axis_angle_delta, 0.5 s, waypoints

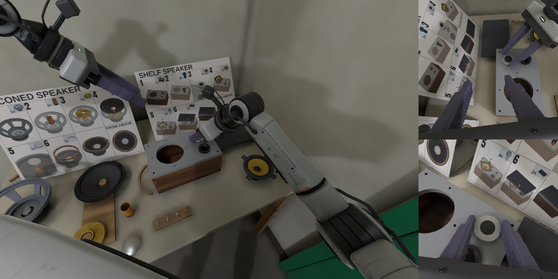R 533 194 130, 28 59 -75, 91 -41 2, 48. L 471 346 292, 49 -41 -77, -64 -77 0, 60. Base. Head 18 46. Camera 147 25 536, 66 22 -72, 31 -95 0

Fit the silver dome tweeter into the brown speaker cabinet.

right position: 0.0 0.0 0.2; rotation: 0.74 0.67 0.06 0.3; gripper: 6.0
left position: 0.0 0.0 0.1; rotation: -0.60 -0.29 0.75 0.3; gripper: 5.9
base: 0.0 0.0 0.0
head: -0.1 0.0
